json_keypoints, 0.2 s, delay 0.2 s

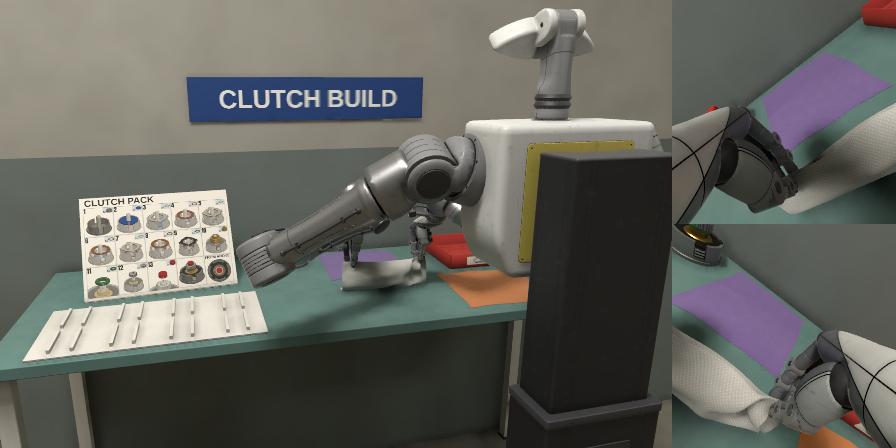R 542 51 89, 0 0 -100, 100 0 0, 0, tips 17 42 134, 26 58 135, 7 59 135, -11 47 60. L 542 258 89, 0 0 -100, -100 0 0, 1, tips 17 -43 133, 25 -60 135, 7 -60 134, -11 -46 60. Base. Camera -825 635 564, 94 -23 -25, -24 -97 0
{"right": {"points": [542.1, 51.5, 208.9, 531.7, 51.3, 88.9, 551.7, 51.2, 88.8], "thumb": [17.2, 42.5, 134.2], "index": [25.8, 58.2, 135.2], "middle": [7.1, 58.7, 135.1], "ring": [-11.2, 46.9, 60.3]}, "left": {"points": [542.2, 258.5, 208.9, 531.9, 258.1, 88.9, 553.0, 258.1, 88.9], "thumb": [17.4, -42.9, 133.4], "index": [25.4, -60.2, 135.0], "middle": [6.6, -60.4, 134.5], "ring": [-11.1, -46.4, 60.2]}, "base": [0.0, 0.0, 0.000]}

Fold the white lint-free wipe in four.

{"right": {"points": [520.7, 50.8, 189.7, 510.1, 50.5, 69.8, 530.1, 50.4, 69.7], "thumb": [18.2, 54.4, 130.7], "index": [24.7, 53.1, 133.8], "middle": [6.6, 53.2, 132.6], "ring": [-11.1, 47.0, 60.3]}, "left": {"points": [520.4, 258.4, 190.0, 510.3, 258.0, 70.0, 530.5, 258.0, 70.0], "thumb": [17.4, -51.0, 131.3], "index": [24.4, -55.4, 133.3], "middle": [6.3, -57.3, 133.6], "ring": [-11.1, -46.3, 60.1]}}
